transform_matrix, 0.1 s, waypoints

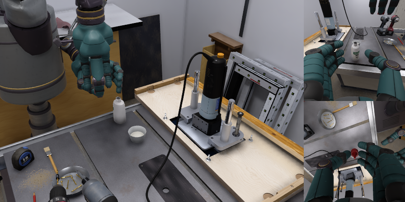R 141 -641 266, 0 -1 -100, 30 95 -1, 27, tips 0 -28 232, 37 25 234, 0 27 235, -37 25 234. L 248 -449 128, 13 -97 -21, -99 -13 -1, 80, tips 0 55 232, 37 -53 235, 0 -53 235, -37 -53 235. Camera -160 -1502 809, 43 71 -56, 86 -51 1
right matrix: -0.953 0.303 -0.002 0.141 0.303 0.953 -0.006 -0.641 0.000 -0.006 -1.000 0.266; gripper: 0.027; thumb: 0.000 -0.028 0.232; index: 0.037 0.025 0.234; middle: 0.000 0.027 0.235; ring: -0.037 0.025 0.234
left matrix: 0.020 -0.991 0.129 0.248 -0.208 -0.130 -0.969 -0.449 0.978 -0.007 -0.208 0.128; gripper: 0.080; thumb: 0.000 0.055 0.232; index: 0.037 -0.053 0.235; middle: 0.000 -0.053 0.235; ring: -0.037 -0.053 0.235

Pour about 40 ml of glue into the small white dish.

right matrix: -0.953 0.303 -0.002 0.142 0.303 0.953 -0.005 -0.642 0.000 -0.006 -1.000 0.266; gripper: 0.013; thumb: 0.000 -0.026 0.231; index: 0.037 0.024 0.234; middle: 0.000 0.025 0.234; ring: -0.037 0.024 0.234
left matrix: 0.029 -0.992 0.121 0.243 -0.219 -0.124 -0.968 -0.458 0.975 0.002 -0.221 0.117
